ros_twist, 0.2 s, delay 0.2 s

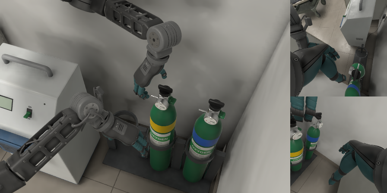R 530 17 761, 0 0 -100, 100 0 0, 96, tips 15 -12 123, 21 106 124, 4 106 125, -13 107 122. L 559 210 839, 28 26 -92, 67 64 38, 66, tips 15 -6 124, 21 -87 125, 4 -87 125, -13 -88 121. Base. Camera 712 -374 1682, -16 52 -84, 96 28 -1

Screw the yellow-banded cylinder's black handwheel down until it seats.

right_twist: {linear: {x: 0.000, y: 0.000, z: 0.000}, angular: {x: 0.00, y: 0.00, z: 0.00}}
right_gripper: {position: 0.096}
right_thumb: {thumb_x: 0.000, thumb_y: 0.000, thumb_z: 0.000}
right_index: {index_x: 0.000, index_y: 0.000, index_z: 0.000}
right_middle: {middle_x: 0.000, middle_y: 0.000, middle_z: 0.000}
right_ring: {ring_x: 0.000, ring_y: 0.000, ring_z: 0.000}
left_twist: {linear: {x: -0.006, y: -0.016, z: 0.002}, angular: {x: 0.00, y: 0.00, z: 0.00}}
left_gripper: {position: 0.066}
left_thumb: {thumb_x: 0.000, thumb_y: 0.000, thumb_z: 0.000}
left_index: {index_x: 0.000, index_y: 0.000, index_z: 0.000}
left_middle: {middle_x: 0.000, middle_y: 0.000, middle_z: 0.000}
left_ring: {ring_x: 0.000, ring_y: 0.000, ring_z: 0.000}
cmd_vel: {linear: {x: 0.000, y: 0.000}, angular: {z: 0.00}}
